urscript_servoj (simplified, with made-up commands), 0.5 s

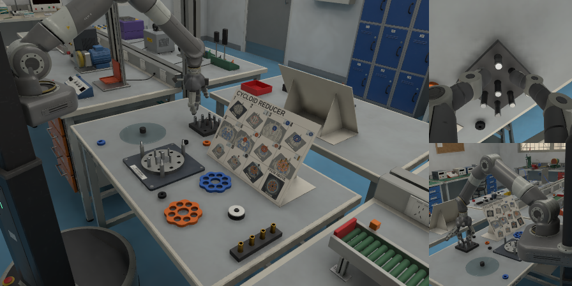R joints 22 51 -2 84 -8 50 -63, 653 -240 104, 4 2 -100, 92 39 5, 24, tips 0 -25 176, 30 124 157, 0 23 178, -30 124 157. Torso joints 833. Base. Camera -510 -1119 722, 73 48 -48, 56 -83 2
servoj([0.3798, 0.8883, -0.0314, 1.4737, -0.1395, 0.8709, -1.0927])
rq_move(215)
set_thumb([0.000, -0.025, 0.176])
set_index([0.030, 0.124, 0.157])
set_middle([0.000, 0.023, 0.178])
set_ring([-0.030, 0.124, 0.157])
set_torso([0.833])
set_base([0.000, 0.000, 0.0000])

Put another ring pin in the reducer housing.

servoj([0.3823, 0.8920, -0.0296, 1.4779, -0.1354, 0.8579, -1.0912])
set_index([0.030, 0.125, 0.157])
set_ring([-0.030, 0.124, 0.158])
set_base([0.000, 0.000, 0.0002])
